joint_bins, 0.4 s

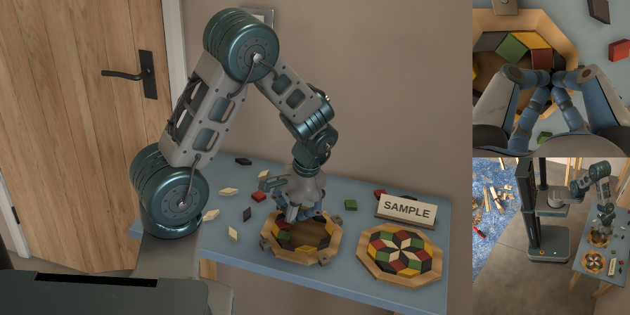R joints -4 63 24 125 -14 28 -35, 455 -222 835, 19 10 -98, 94 -29 16, 10, tips 0 -16 157, 14 0 156, 0 14 156, -16 0 156. Torso joints 583. Base. Camera -432 -164 1626, 81 7 -58, 8 -100 -1

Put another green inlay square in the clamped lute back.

128 127 128 128 128 129 128 15 128 129 128 128 128 128 128 128 128 128 128 128 128 128 128 128
